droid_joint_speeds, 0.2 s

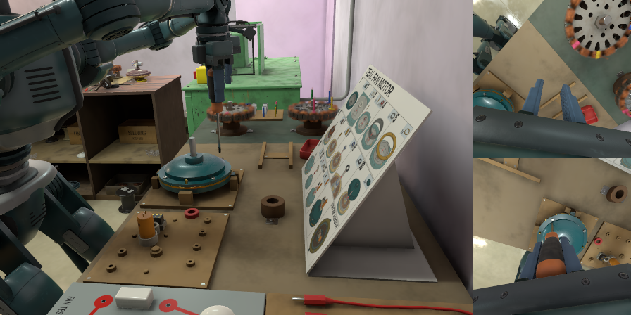R joints 110 -6 -95 68 -69 91 41, 439 106 205, -1 -1 -100, 54 -84 0, 29. L joints 98 71 -80 108 98 -106 -16, 407 349 196, 0 0 -100, 82 58 0, 30. Torso joints 334. Base. Camera 616 -747 386, -15 92 -36, 99 14 -5

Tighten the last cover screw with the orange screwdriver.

[-0.12, 0.04, 0.14, 0.03, -0.18, 0.05, -1.64, 1.00, 0.00, 0.00, 0.00, 0.00, 0.00, 0.00, 0.00, 0.73, 0.000, 0.000, 0.000, 0.00]
